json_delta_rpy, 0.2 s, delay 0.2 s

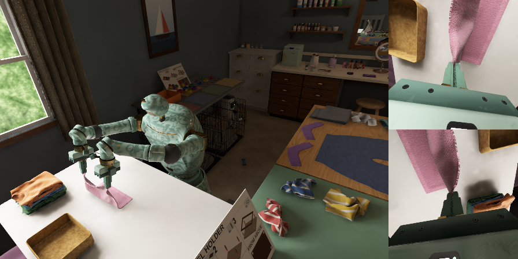R 651 -145 163, 22 5 -97, 97 0 22, 2. L 648 64 162, 23 -5 -97, -97 -1 -23, 3. Base. Camera 1053 935 920, -69 -54 -49, -59 81 -6

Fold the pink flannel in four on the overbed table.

{"right": {"position": {"x": 13.6, "y": 0.2, "z": -16.4}, "rotation": {"roll": 0.1, "pitch": 1.4, "yaw": 0.0}, "grip": 0.01}, "left": {"position": {"x": 14.2, "y": -0.1, "z": -16.0}, "rotation": {"roll": -0.3, "pitch": 1.5, "yaw": -0.1}, "grip": 0.01}}
